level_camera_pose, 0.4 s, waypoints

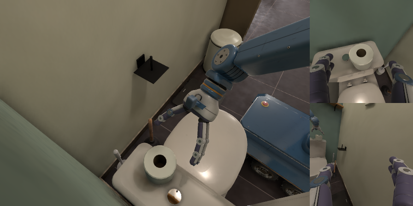R 613 385 1107, -96 5 -28, -28 -31 91, 126, tips 0 -75 146, 12 74 147, -12 74 147. L 50 457 196, -54 66 -52, -62 10 78, 126, tips 0 75 145, 12 -74 147, -12 -74 147. Camera 1287, -1 82 57, 100 2 0
R653596527404505472472469591126t500500500i500500500m500500500 L512614299446566448438510578126t500500500i500500500m500500500

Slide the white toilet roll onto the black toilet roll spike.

L506628291448569450431501573126
